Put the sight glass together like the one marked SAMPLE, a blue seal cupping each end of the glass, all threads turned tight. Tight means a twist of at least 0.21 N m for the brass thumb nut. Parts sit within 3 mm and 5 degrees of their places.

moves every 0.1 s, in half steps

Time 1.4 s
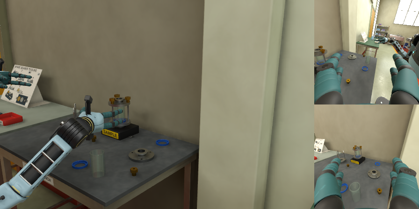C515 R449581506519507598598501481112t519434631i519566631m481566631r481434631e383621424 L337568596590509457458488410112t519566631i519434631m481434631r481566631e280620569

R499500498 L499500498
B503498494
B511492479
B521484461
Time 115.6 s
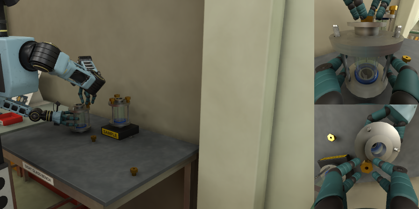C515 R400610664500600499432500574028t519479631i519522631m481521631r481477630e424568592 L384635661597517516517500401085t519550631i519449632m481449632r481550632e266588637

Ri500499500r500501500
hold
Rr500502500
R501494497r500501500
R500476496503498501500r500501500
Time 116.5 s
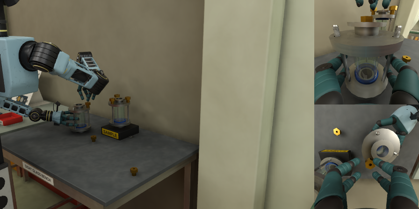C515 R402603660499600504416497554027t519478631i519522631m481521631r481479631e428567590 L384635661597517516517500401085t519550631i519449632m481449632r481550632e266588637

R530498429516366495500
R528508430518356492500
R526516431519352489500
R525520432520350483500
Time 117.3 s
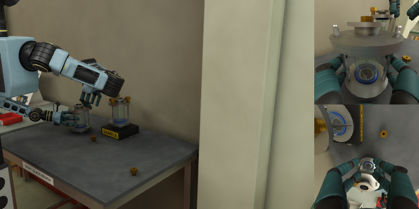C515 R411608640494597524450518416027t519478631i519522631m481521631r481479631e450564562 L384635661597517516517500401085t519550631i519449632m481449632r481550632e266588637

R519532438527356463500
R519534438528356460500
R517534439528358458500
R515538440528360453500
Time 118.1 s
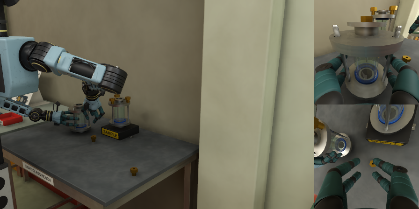C515 R416621622490589544589527465027t519478631i519521631m481521631r481479631e456554533 L384635661597517516517500401085t519550631i519449632m481449632r481550632e266588637

R505556453533374438500
R500564461528396446500
R498564469522422459500
R497548479513454476500
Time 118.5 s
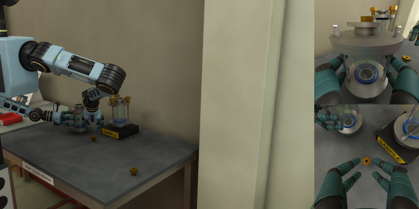C515 R416631616488585551598501522027t519478631i519522631m481521631r481479631e455552526 L384635661597517516517500401085t519550631i519449632m481449632r481550632e266588637

hold
hold
hold
hold
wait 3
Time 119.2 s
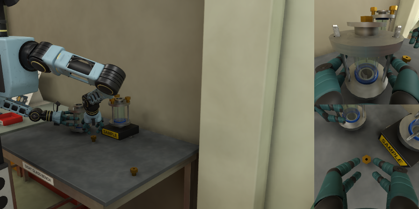C515 R416633615487584552596498527027t519478631i519522631m481521631r481479631e455553526 L384635661597517516517500401085t519550631i519449632m481449632r481550632e266588637

R497500499
hold
hold
R499500498
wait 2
R497504511486500497500
R494510522470500492500
R490514534452500489500
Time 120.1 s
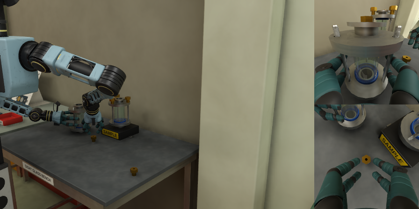C515 R416634617489587547596498527027t519478631i519522631m481521631r481479631e455555529 L384635661597517516517500401085t519549632i519449632m481449632r481550632e266588638

R487518538441500486500e495544629
R486522536434500483500
R488524530434500483500
R489532521448500487500
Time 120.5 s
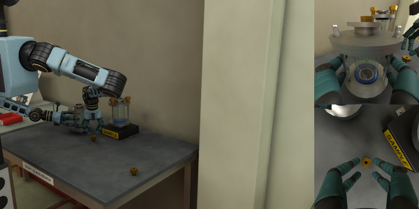C515 R415639622496599516596500527027t519478631i519522631m481521631r481479631e453562550 L384635661597517516517500401085t519550632i519449632m481449632r481550632e266588637

R493536511464500491500
R496538505
R498534501
R499522498
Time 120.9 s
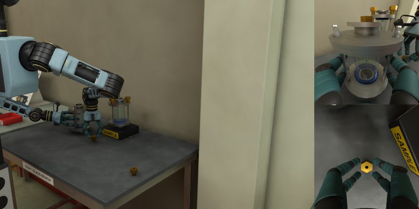C515 R414645623500600500596500527027t519478631i519522631m481521631r481479631e450566559 L384635661597517516517500401085t519550632i519449632m481449632r481550632e266588637

hold
hold
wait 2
Rt500504500i500496500m500496500r500505500
hold
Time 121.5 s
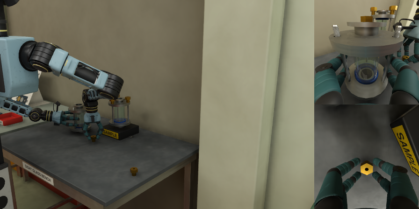C515 R414646623500600500596500527026t519479631i519521631m481521631r481479631e449566560 L384635661597517516517500401085t519550632i519449632m481449632r481550632e266588637

Rt500504500m500496500r500505500
Rt500504500i500496500m500496500r500505500
Rt500504500i500496500m500496500r500505500
Rt500504500m500496500r500505500
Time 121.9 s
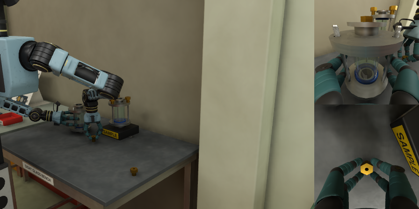C515 R414646623500600500596500527016t519485631i519516631m481516631r481486631e449566560 L384635661597517516517500401085t519550632i519449632m481449632r481550632e266588637

Rt500504501i500496501m500496501r500505500
Rt500504501i500496501m500496501r500505500
Rt500505500i500496500m500495500r500505500
Rt499506500i500495500m500494500r500506500
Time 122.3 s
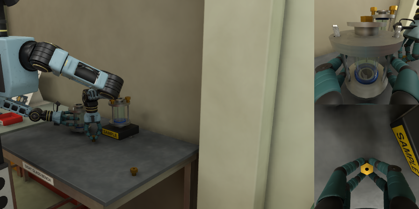C515 R414646623500600500596500527006t519490632i519512631m481511632r481491631e449566560 L384635661597517516517500401085t519550632i519449632m481449632r481550632e266588637

Rt499506500i500494500m500494500r500505500
Rt500501500m500499500
Ri500494499m500500499
Rt500505498i500494497m500492497r500507497
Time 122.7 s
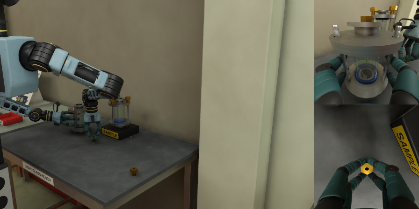C515 R414646623500600500596500527002t519492632i519509632m481510632r481493632e449566560 L384635661597517516517500401085t519550632i519449632m481449632r481550632e266588637

Rt500509496i500490495m500487494r500512494
R499500498t500511495i500487493m500483493r500515492
R499490498m500485493
R497470499500498500500m500487494
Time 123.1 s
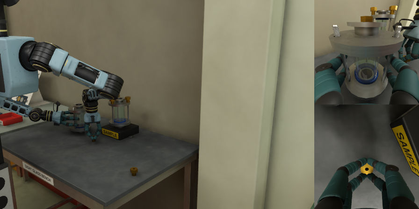C515 R414646623500600500596500527000t520495631i519508631m481507631r481494631e449566560 L384635661597517516517500401085t519550632i519449632m481449632r481550632e266588637

R490444499500482500500
R474416499500456500500
R454396504499424498500
R435380513499396498500
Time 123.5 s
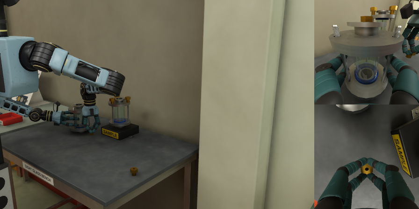C515 R411635624500600501589500545000t520495630i519508631m481507631r481495631e451562560 L384635661597517516517500401085t519550632i519449632m481449632r481550632e266588637

R421376528499374498500
R414376544500362500500
R413384561498358501500
R413390577498358501500
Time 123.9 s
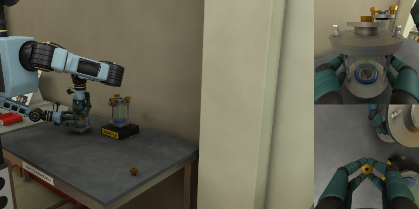C515 R399615630500600501538499592000t520495630i519508631m481507631r481495631e449555572 L384635661597517516517500401085t519550632i519449632m481449632r481550632e266588637

R419406587497364499500
R426422595500376500500
R440450587500400500500
R457480572503432501500
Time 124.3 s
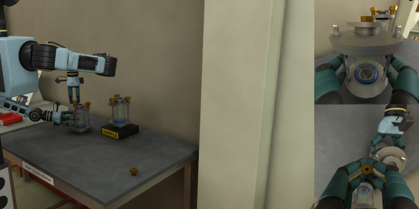C515 R387602644500600499469501595000t520495630i519508631m481507631r481495631e440548589 L384635661597517516517500401084t519550632i519449632m481449632r481550632e266588637

R473506549503462501500t498507497i501487494m501488494r501513493
R487524524
R495524508
hold
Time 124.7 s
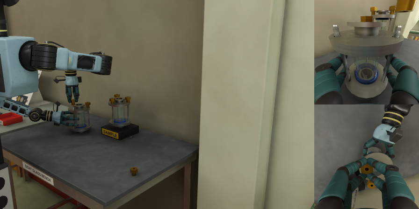C515 R383604651500600500454500589000t519495631i519508631m481507631r481495631e435548594 L384635661597517516517500401085t519550632i519449632m481449632r481550632e266588637

hold
R501502497
hold
hold
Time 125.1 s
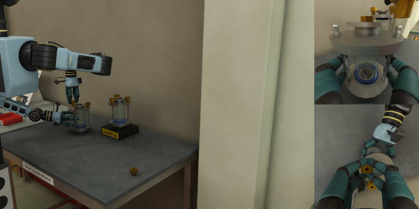C515 R384606651500600500454500589000t519495631i519508631m481507631r481495631e435549594 L384635661597517516517500401085t519550632i519449632m481449632r481550632e266588637

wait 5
R501500497
R502502496i501487493m501488494r501513493
R502506496i501487493m501488494r501513493
R501508497i501487493m501488494r501513493
R501510497i501487494m501488494r501513494
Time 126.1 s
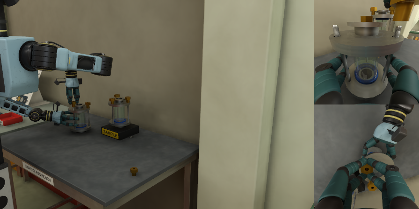C515 R384606651500600500454500589000t519495631i519507631m481507631r481495631e435549593 L384635661597517516517500401085t519550632i519449632m481449632r481550632e266588637

R499512498i501487494m501488494r501513494
R499512498i501487494m501488494r501513494
R499512498i501487494m501488494r501513493
R501512497i501487494m501488494r501514493
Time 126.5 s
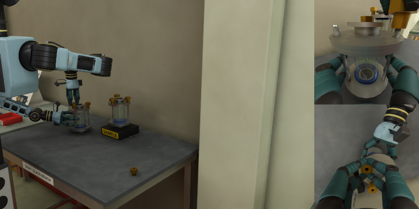C515 R384609651500600500454500589000t519495631i519507631m481507631r481495631e435550593 L384635661597517516517500401084t519550632i519449632m481449632r481550632e266588637

R501512497i501487494m501488494r501514493
Ri501487494m501488494r501513493
R501504497i501487494m501488494r501513493
R501502497i501487493m501488494r501513493
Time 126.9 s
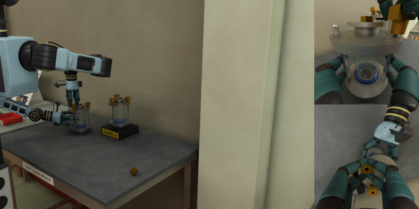C515 R384610651500600501454499589000t519495631i519507630m481507631r481495631e435551593 L384635661597517516517500401084t519550632i519449632m481449632r481550632e266588637

Ri501487493m501488494r501513493
Ri502487493m502488494r502513493
Ri502487494m502488494r502513494
R501502497500502500500t498509496i502485493m502486493r502515492
R501502497500516500500t498511495i502482491m502482491r502519490
R501502497500536500500i502481490m502482491r502519490
R501502497500572500500i502482490m502482491r502519490
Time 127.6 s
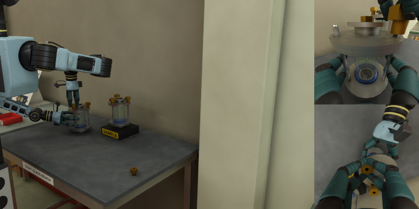C515 R384610650500600501460499592000t519495630i519507630m481506631r481496631e435551593 L384635661597517516517500401084t519550632i519449632m481449632r481550632e266588637

R502502499500604500500i502482490m502482490r502518490
R502500499500628500500i502482490m502482490r502518490
R502500499500640500500i502482490m502482490r502518490
R502502499500644500500i502482491m502482491r502518490
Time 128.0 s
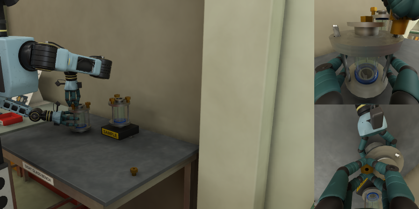C515 R384610650500600500521500598000t519495631i519507630m481506631r481496631e434553593 L384635661597517516517500401084t519550632i519449632m481449632r481550632e266588637

R502500499500646500500i502482491m502482491r502518490
R503500498500646500500i502482491m502482491r502518490e494526494
R503500498500646500500i502482491m502482491r502519490
R503500498500644500500i502482490m502482490r502519489
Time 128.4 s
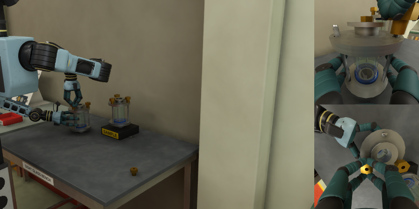C515 R384610651500600500584500554000t519495631i519506630m481506631r481495631e433556592 L384635661597517516517500401084t519550632i519449632m481449632r481550632e266588637

R502502496500644500500i502482490m502482490r502519489 Li500532499m500528499r500475499
R502502496500644500500i502483490m502483490r502519489
R502500496500646500500i502483490m502483491r502519489
R502500496500646500500i502483490m502483491r502519489
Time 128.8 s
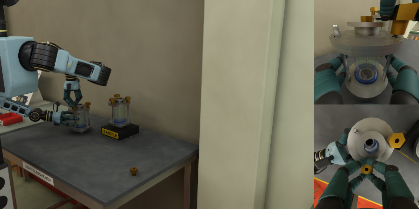C515 R384610651499600500597501478000t519495631i519506630m481506631r481495631e432560591 L384635661597517516517500401085t519550632i519449632m481449632r481550632e266588637

R503500498499646498500i502483490m502483491r502519489
R502500496499646498500i502483491m502483491r502519489e485530495
R502500496499646498500i502483491m502483491r502519489
R502500496500646500500i502483491m502483491r502519489
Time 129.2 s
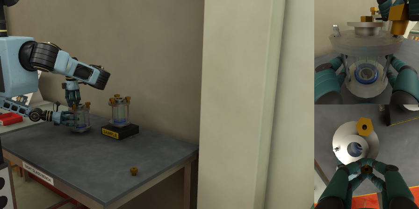C515 R384610651500600500552500415000t519495631i519506630m481506631r481495631e430564590 L384635661597517516517500401085t519550632i519449632m481449632r481550632e266588637

R502500496500644500500i502483491m502483491r502519489
R502500496500644500500i502483491m502483491r502519489
R502500496499644498500i502483491m502483491r502519489e492512498
R502500496499646498500i502483490m502483490r502519489e498500501
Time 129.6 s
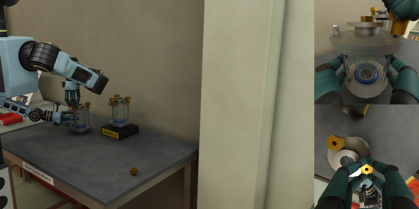C515 R384610651500600500476500403000t519495631i519506630m481506631r481495631e428568589 L384635661597517516517500401085t519550632i519449632m481449632r481550632e266588637

R502500496500646500500i502483490m502482490r502519489e501496502
R502500496500646500500i502483490m502482490r502519489
R502500496500644500500i502483490m502482490r502519489e500500500
R502500496498644501500i502483490m502482490r502519489
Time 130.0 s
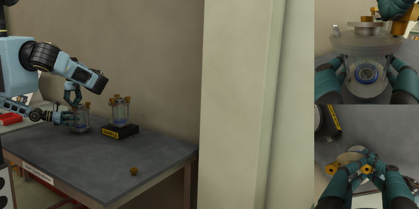C515 R384610651500600500414500450000t519495631i519507630m481506631r481495631e428568589 L384635661597517516517500401085t519550632i519449632m481449632r481550632e266588637

R502500496500646500500i502483490m502482490r502519489
R502500496500646500500i502482490m502482490r502519489
R501500497500638500500i502482490m502482490r502519489
R501500497500600500500i502482491m502482491r502518490
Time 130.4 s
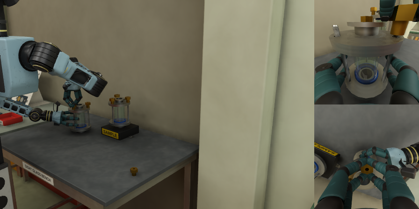C515 R384610651500600500403500526000t519495631i519507630m481507631r481496631e426571589 L384635661597517516517500401085t519550632i519449632m481449632r481550632e266588637

R501500497500558500500i502482491m502482491r502518490
Ri502482491m502482491r502518490
Ri502482490m502482490r502518489
Ri502482490m502482490r502518489
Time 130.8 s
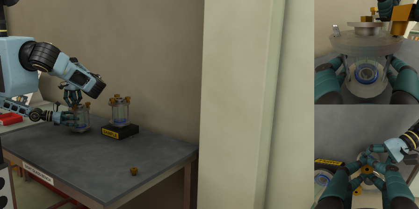C515 R384610651500600500413500549000t519495631i519507630m481507631r481496631e425572588 L384635661597517516517500401085t519550632i519449632m481449632r481550632e266588637

Ri502482490m502482490r502518490
Rt499506498i501490496m501490496r501509496
R501498497t500500501i500500501m500500501r500500501
R501498497500498500500t500498500i500502500m500502500r500498500
R501498497500496500500t500496499i500504499m500504499r500496499
R501498497500482500500t499488499i500510499m500510499r500488499
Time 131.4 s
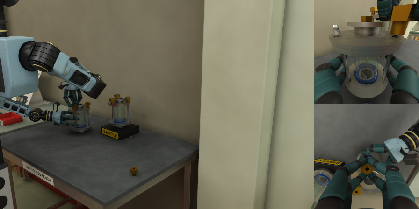C515 R384610651500600500413500549000t519493631i519510631m481509631r481494631e425572588 L384635661597517516517500401085t519550632i519449632m481449632r481550632e266588637

R501498497500460500500t499486499i500513499m500513499r500485499
R499498498500428500500t499489500i500513500m500512500
R499500498500396500500t500496500i500504500m500504500r500495500
R499498498500370500500t500500501i500499501m500499501r500500501
